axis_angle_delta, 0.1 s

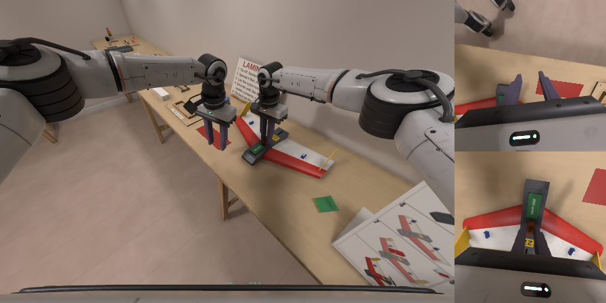R 609 -164 59, -4 -14 -99, 75 65 -12, 19. L 545 38 98, 0 0 -100, 53 85 0, 46. Base. Head 0 49. Camera 148 0 505, 66 0 -75, 0 -100 0

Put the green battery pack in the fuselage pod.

right position: -0.1 -0.1 -0.3; rotation: 0.98 -0.20 0.00 5.1; gripper: 0.0
left position: 0.0 0.0 0.0
base: 0.0 0.0 0.0
head: -0.1 -0.1
